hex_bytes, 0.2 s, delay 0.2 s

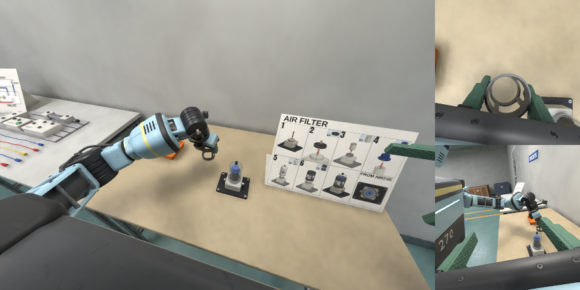R 297 183 127, -94 7 32, 31 -9 94, 110. L -38 439 463, 18 91 38, 90 0 -43, 58. Base. Head 15 42. Camera 1409, 0 67 74, 100 0 0

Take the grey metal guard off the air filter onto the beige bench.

8008008008008008000007A97E18D381C8057CD8F0800800800800800
